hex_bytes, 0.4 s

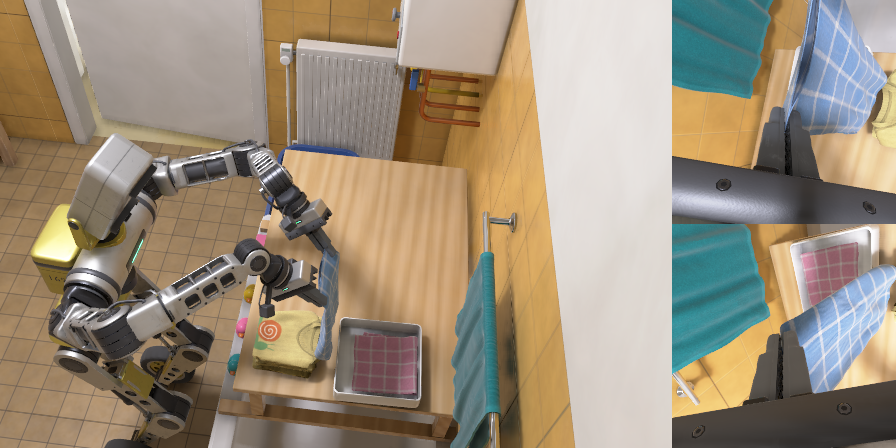R 16 1260 793, 67 75 0, -74 66 9, 2. L 35 1265 928, 59 69 -41, -74 67 8, 2. Base. Camera 2484, 3 78 62, 100 -4 0

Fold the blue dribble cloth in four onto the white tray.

80E7EB80B8008137F7FF87F67E882280281E804FFF800800800
